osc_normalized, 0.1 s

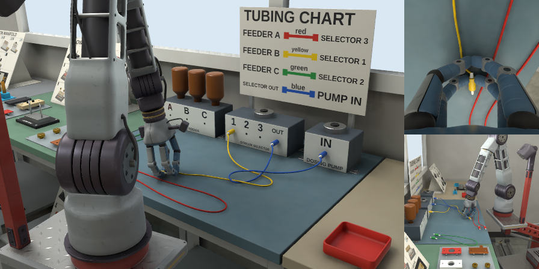R 600 60 16, 4 -19 -98, -99 -16 -1, 0, tips 18 -4 145, 18 5 145, -18 11 143, -18 -11 144. Base. Camera -270 -540 512, 82 46 -35, 48 -88 -3

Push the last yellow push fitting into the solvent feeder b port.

[0.000, 0.001, 0.036, 0.000, 0.000, 0.000, 1.00, 0.000, 0.000, 0.000, 0.000, 0.000, 0.000, 0.000, 0.000, 0.000, 0.000, 0.000, 0.000, 0.000, 0.000, 0.000]
